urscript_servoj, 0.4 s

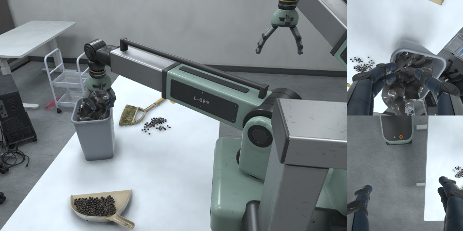R joints -28 113 183 0 -114 -62, 536 95 457, 0 0 -100, 0 100 0, 126, tips 0 -75 146, 12 74 147, -12 74 147. L joints 63 94 188 4 -82 -125, 363 749 266, 16 15 -98, -48 88 6, 35, tips 0 27 146, 12 -25 147, -12 -25 147. Torso joints 701. Camera -549 305 832, 83 14 -53, 16 -99 -1
servoj([-0.4974, 1.9809, 0.183, -0.0010, -1.9812, -1.0737]) # right
rq_move(0) # right
set_thumb([0.000, -0.075, 0.146]) # right
set_index([0.012, 0.074, 0.147]) # right
set_middle([-0.012, 0.074, 0.147]) # right
servoj([1.1009, 1.6431, 0.188, 0.0743, -1.4341, -2.1810]) # left
rq_move(185) # left
set_thumb([0.000, 0.027, 0.146]) # left
set_index([0.012, -0.025, 0.147]) # left
set_middle([-0.012, -0.025, 0.147]) # left
set_torso([0.701])

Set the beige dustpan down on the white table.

servoj([1.0722, 1.6304, 0.156, -0.1675, -1.5961, -1.9721]) # left
rq_move(184) # left
